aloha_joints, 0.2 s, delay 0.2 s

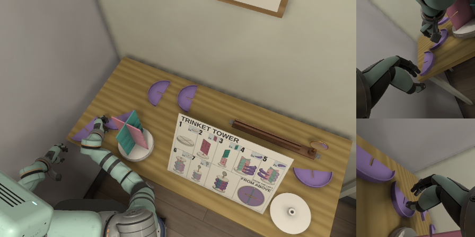R joints 32 -2 -43 81 -8 -79 62, 524 25 75, 38 -22 -90, 91 25 33, 25, tips 12 21 104, 20 58 105, 5 58 105. L joints -4 26 -24 135 22 -87 55, 367 184 105, 21 0 -98, -97 9 -21, 26, tips 13 -20 104, 20 -59 105, 5 -59 105. Torso joints 318. Base. Camera -21 -401 1222, 45 7 -89, 3 -100 -6
[-0.072, 0.451, -0.419, 2.359, 0.381, -1.512, 0.968, 0.32, 0.013, -0.020, 0.104, 0.020, -0.059, 0.105, 0.005, -0.059, 0.105, 0.554, -0.028, -0.742, 1.410, -0.144, -1.373, 1.090, 0.31, 0.012, 0.021, 0.104, 0.020, 0.058, 0.105, 0.005, 0.058, 0.105, 0.318, 0.000, 0.000, 0.000]

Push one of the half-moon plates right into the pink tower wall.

[-0.073, 0.451, -0.419, 2.359, 0.380, -1.511, 0.968, 0.32, 0.013, -0.020, 0.104, 0.020, -0.059, 0.105, 0.005, -0.059, 0.105, 0.655, -0.023, -0.733, 1.239, 0.015, -1.485, 1.248, 0.30, 0.012, 0.021, 0.104, 0.020, 0.058, 0.105, 0.005, 0.058, 0.105, 0.318, 0.000, 0.000, 0.000]
